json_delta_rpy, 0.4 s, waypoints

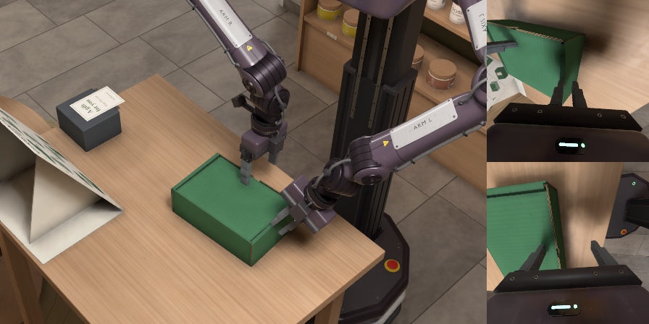R 367 -15 83, 10 0 -100, -100 1 -10, 90. L 468 126 87, 27 -47 -84, 2 88 -48, 16. Base. Camera 1365 726 1385, -55 -43 -72, -64 76 3

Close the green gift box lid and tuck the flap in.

{"right": {"position": {"x": 0.9, "y": -33.7, "z": 37.2}, "rotation": {"roll": 1.2, "pitch": -5.2, "yaw": 1.0}, "grip": 0.45}, "left": {"position": {"x": -5.0, "y": 3.5, "z": 1.1}, "rotation": {"roll": 2.3, "pitch": 1.1, "yaw": 0.0}, "grip": 0.00}, "base": {"forward": 0.0, "left": 0.1, "turn_left": 0.0}}
